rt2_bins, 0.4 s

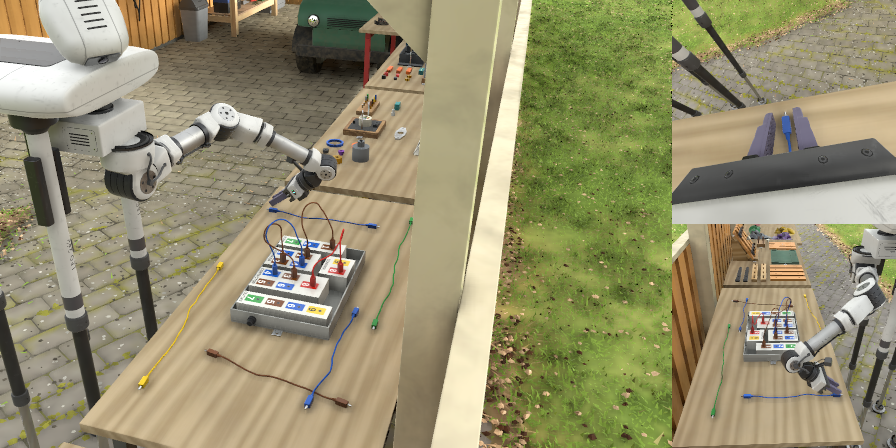R 436 492 45, -78 -3 -62, -5 100 1, 26. Base. Camera 1152 -1315 1026, -24 84 -48, 96 28 2

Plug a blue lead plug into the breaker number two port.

0 128 127 118 130 129 123 195 128 128 128
